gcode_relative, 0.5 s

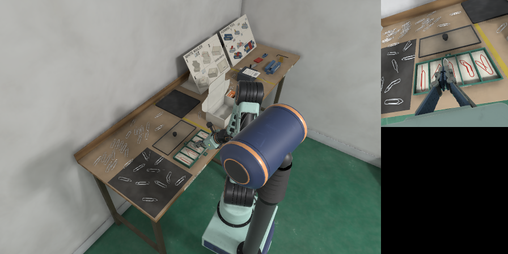R 385 -324 67, 71 -6 -70, -9 -100 -1, 0. Base. Camera -94 554 1186, 36 -62 -70, -87 -49 -2

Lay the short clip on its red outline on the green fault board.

G91 G1 X0.9 Y-7.9 Z-2.2 A0.4 B-0.4 C-1.5 S0.0
